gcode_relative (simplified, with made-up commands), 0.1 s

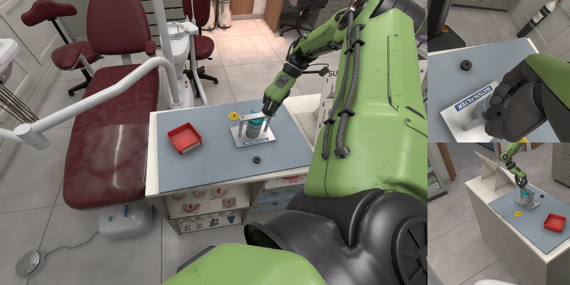R 436 -492 151, 7 -5 -100, -17 98 -6, 21, tips 15 28 125, 23 62 125, 6 65 125, -10 42 58. Base. Camera 111 -38 651, 50 -30 -81, -52 -86 0

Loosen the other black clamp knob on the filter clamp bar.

G91 G1 X0.0 Y0.0 Z0.0 A0.0 B0.0 C0.0 S5.2
